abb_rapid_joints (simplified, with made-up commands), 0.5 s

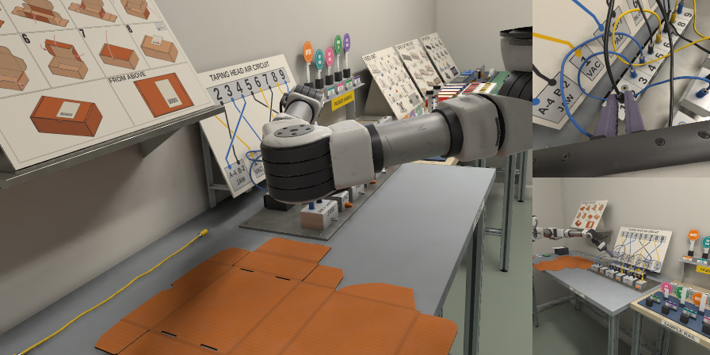R joints -47 85 90 118 118 53 -34, 775 -205 130, 51 -50 -70, -71 -71 0, 11. Torso joints 662. Base. Camera 219 797 458, 50 -81 -30, -86 -50 -9
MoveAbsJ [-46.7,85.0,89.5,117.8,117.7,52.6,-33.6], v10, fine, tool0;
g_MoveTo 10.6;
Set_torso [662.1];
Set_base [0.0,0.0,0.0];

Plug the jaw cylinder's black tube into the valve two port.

MoveAbsJ [-40.5,81.9,91.6,110.5,121.5,50.4,-34.0], v150, fine, tool0;
g_MoveTo 0.0;
